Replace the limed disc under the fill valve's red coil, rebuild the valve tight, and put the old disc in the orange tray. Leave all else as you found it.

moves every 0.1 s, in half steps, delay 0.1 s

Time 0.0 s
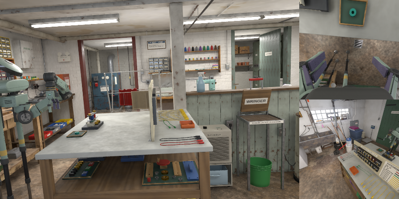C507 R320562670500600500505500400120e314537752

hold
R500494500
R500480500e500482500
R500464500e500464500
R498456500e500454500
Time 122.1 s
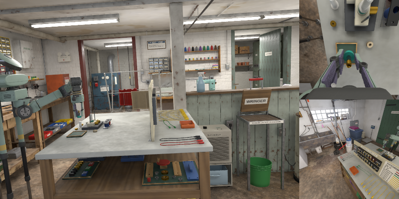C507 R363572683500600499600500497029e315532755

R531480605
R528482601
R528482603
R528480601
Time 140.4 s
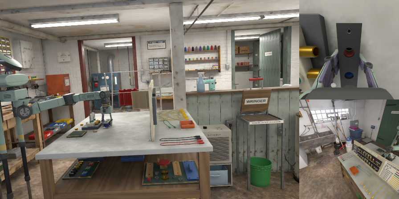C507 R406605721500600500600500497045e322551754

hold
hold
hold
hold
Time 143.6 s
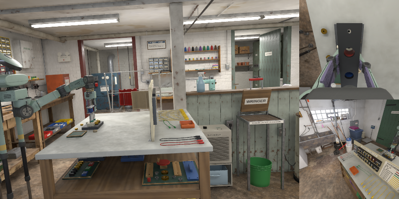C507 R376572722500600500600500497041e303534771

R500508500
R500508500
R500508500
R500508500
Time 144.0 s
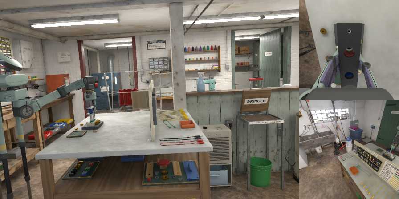C507 R376574722500600500600500497041e303535771

R500508500
R500508500
R500508500
R500508500
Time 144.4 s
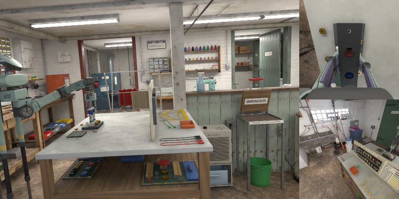C507 R376577722500600500600500497041e303536772

R498508500
R498508500
R500508500
R500508500
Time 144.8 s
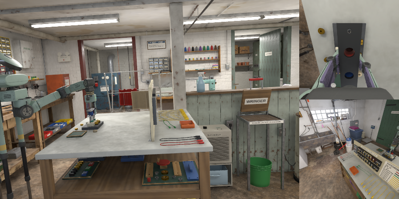C507 R376579722500600500600500497041e303537772

R500508498
R498508500
R498508500
R500508500
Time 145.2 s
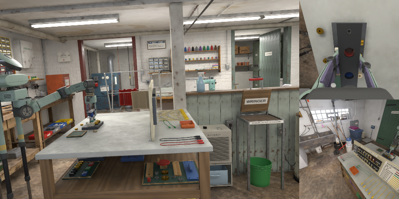C507 R376581722500600500600500497041e303538773

R500508500
R500508500
R500508500
R500508500
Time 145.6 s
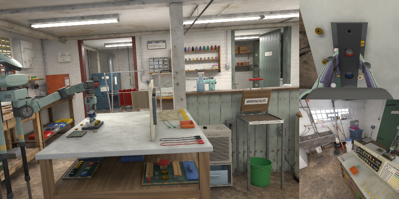C507 R376584722500600500600500497041e303539773

R500508500
R500508500
R498508500
R498508500
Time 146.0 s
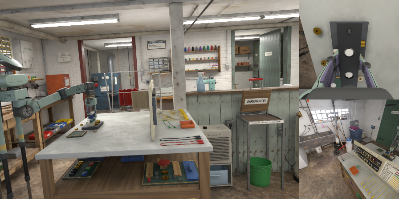C507 R376586722500600500600500497041e303540774

R500506500
hold
R500498500
hold
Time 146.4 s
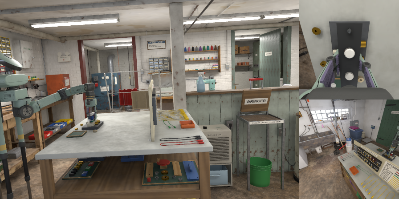C507 R376588722500600500600500497041e303541774

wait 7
R500500500500500500513
hold
hold
hold
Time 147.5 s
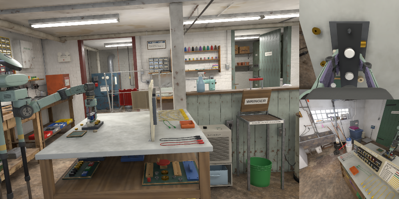C507 R376587722500600500600500497048e303541774

hold
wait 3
R500488500
R500472500
R500456500
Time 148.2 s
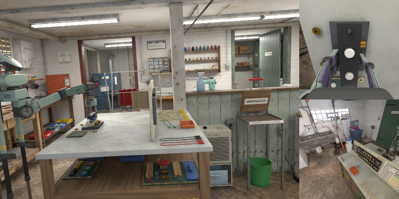C507 R376587722500600500600500497054e303540774

R500446500
R500440498500498500500
R495440497500494500500
R485454490500478500500
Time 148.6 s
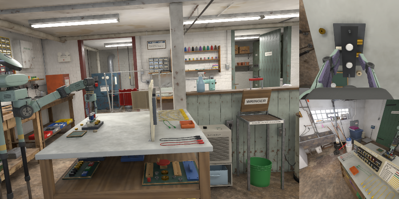C507 R376576722500600500600500497054e303535772

R470470484500460500500
R448494473500446500500
R430512461500438500500
R417524455500434502500
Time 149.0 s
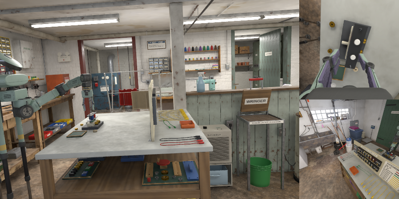C507 R369569718501600500597499523054e299529772

R413526453498434502500e475502522
R422530458498434500500e481508521
R435540465498432500500e488516518
R459558477500434502500e500526514
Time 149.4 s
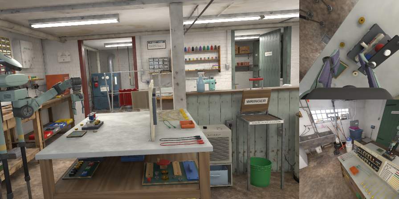C507 R352575709501600500575499567054e293528776

R480576489498436502500e504528512
R494586497498442502500
R498582500500452500500
R500562500500470500500
